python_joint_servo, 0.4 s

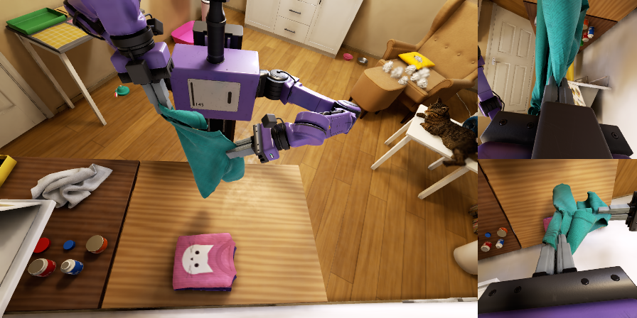R joints 161 19 53 71 16 -119 79, 450 -91 539, 13 20 -97, -6 98 20, 7. L joints 96 56 111 104 -23 -75 163, 472 72 412, 3 -87 -49, 100 3 1, 7. Torso joints 667. Base. Camera 817 48 883, -56 8 -82, -1 100 10
right.servo_j([2.804, 0.334, 0.924, 1.231, 0.285, -2.084, 1.377])
right.gripper.move(0.007)
left.servo_j([1.681, 0.977, 1.930, 1.820, -0.397, -1.317, 2.843])
left.gripper.move(0.007)
torso.move(0.667)
base.move(0.000, 0.000, 0.000)

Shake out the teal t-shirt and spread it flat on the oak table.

right.servo_j([2.822, 0.336, 0.888, 1.249, 0.280, -2.020, 1.677])
left.servo_j([1.956, 1.009, 1.746, 1.792, -0.343, -1.430, 2.936])
left.gripper.move(0.005)
base.move(0.000, 0.000, 0.001)
